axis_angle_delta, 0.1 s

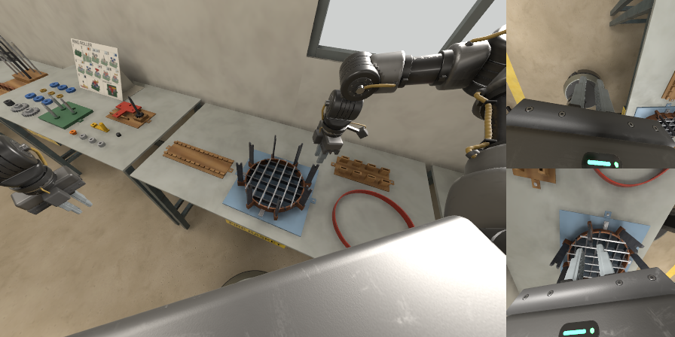R 462 -356 213, 0 1 -100, -96 28 0, 24. L 462 400 223, 0 0 -100, 59 -81 0, 18. Base. Head -15 53. Camera 122 -19 694, 58 -16 -80, -26 -97 0

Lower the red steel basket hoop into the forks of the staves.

right position: 0.0 0.0 0.0
left position: 0.0 0.0 0.0
base: 0.0 0.0 -0.5
